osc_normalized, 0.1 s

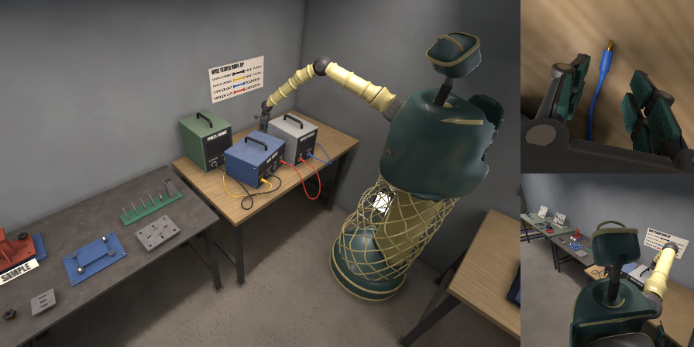R 766 -753 75, 12 -6 -99, -48 -88 0, 50. Base. Camera 1042 998 1124, -11 -76 -64, -99 14 1

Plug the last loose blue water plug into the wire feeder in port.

[-0.008, 0.006, -0.079, 0.001, 0.000, 0.028, 0.46, 0.000, 0.000, 0.000]
